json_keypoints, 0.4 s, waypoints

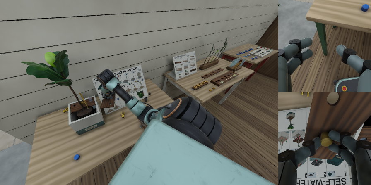R 576 -378 1072, 33 -18 -93, 48 88 0, 10, tips 0 -13 145, 12 15 146, -12 13 146. L 308 243 954, 77 -6 -63, -17 -98 -11, 42, tips 0 30 146, 12 -29 147, -12 -29 146. Base. Head -56 43. Camera 98 -67 1601, 41 -60 -69, -83 -56 0
{"right": {"points": [536.4, -356.3, 1183.0, 568.6, -391.0, 1071.7, 583.2, -364.5, 1071.8], "thumb": [0.0, -13.2, 144.8], "index": [11.5, 14.8, 146.2], "middle": [-11.5, 13.4, 146.2]}, "left": {"points": [214.6, 250.9, 1029.9, 302.4, 213.0, 951.1, 312.7, 273.6, 957.8], "thumb": [0.0, 29.7, 145.6], "index": [11.5, -29.4, 146.7], "middle": [-11.5, -28.9, 146.4]}, "base": [0.0, 0.0, 0.000], "head": [-0.971, 0.758]}

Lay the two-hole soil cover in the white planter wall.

{"right": {"points": [536.4, -356.5, 1183.2, 571.0, -386.7, 1071.9, 580.7, -369.2, 1071.9], "thumb": [0.0, 7.9, 134.7], "index": [11.5, -3.0, 138.3], "middle": [-11.5, -5.4, 137.4]}, "left": {"points": [214.5, 250.6, 1030.0, 302.4, 212.7, 951.2, 312.8, 273.6, 958.0], "thumb": [0.0, 30.0, 145.7], "index": [11.5, -29.7, 147.0], "middle": [-11.5, -28.7, 146.3]}, "base": [52.1, 96.8, -0.099]}
